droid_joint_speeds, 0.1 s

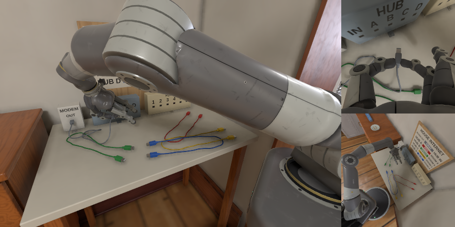R joints -46 64 -62 70 6 71 122, 767 46 902, 19 -48 -85, -81 -57 14, 10, tips 0 -18 156, 30 95 176, 0 15 160, -30 95 176. Torso joints 670. Base. Camera 164 402 1223, 55 -72 -42, -79 -61 1

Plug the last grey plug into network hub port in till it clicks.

[0.18, -0.07, 0.38, -0.10, 0.14, -0.63, -0.66, 1.00, 0.000, 0.000, 0.000, 0.000, 0.000, 0.000, 0.000, 0.000, 0.000, 0.000, 0.000, 0.000, 0.000, 0.000, 0.000, 0.00]
